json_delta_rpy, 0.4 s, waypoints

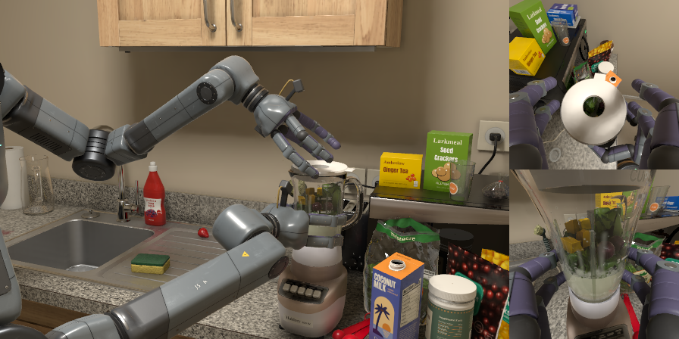R 734 -43 229, 86 46 -20, 47 -88 0, 99, tips 22 -60 176, 22 58 176, -22 55 176, -22 -56 176. L 748 -43 377, 62 -48 -63, -62 -79 0, 125, tips 22 72 176, 22 -72 176, -22 -73 176, -22 73 176. Camera 191 -967 594, 38 90 -22, 92 -39 0

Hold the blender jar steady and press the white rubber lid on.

{"right": {"position": {"x": 0.0, "y": -0.3, "z": 0.3}, "rotation": {"roll": -0.4, "pitch": 0.1, "yaw": 0.0}, "grip": 0.56, "thumb": {"thumb_x": 0.0, "thumb_y": 35.0, "thumb_z": -5.0}, "index": {"index_x": 0.0, "index_y": -52.0, "index_z": -12.0}, "middle": {"middle_x": 0.0, "middle_y": -49.5, "middle_z": -12.0}, "ring": {"ring_x": 0.0, "ring_y": 50.9, "ring_z": -12.0}}, "left": {"position": {"x": 0.0, "y": 0.0, "z": 12.0}, "grip": 0.70, "thumb": {"thumb_x": 0.0, "thumb_y": -11.6, "thumb_z": 0.0}, "index": {"index_x": 0.0, "index_y": 11.0, "index_z": 0.0}, "middle": {"middle_x": 0.0, "middle_y": 10.5, "middle_z": 0.0}, "ring": {"ring_x": 0.0, "ring_y": -11.5, "ring_z": 0.0}}}
